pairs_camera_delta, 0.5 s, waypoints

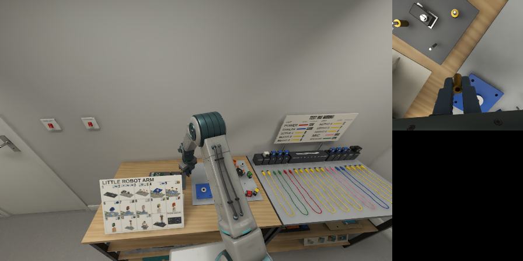R -49 281 859, 0 82 57, 73 -39 56, 11. Base. Camera 858, 0 -82 -57

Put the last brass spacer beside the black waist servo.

position x=-62 y=+19 z=+13 rotation rx=+0.0 ry=-3.6 rz=-2.1 grip=-11 | base forward=+0 left=+0 turn_left=+0.0
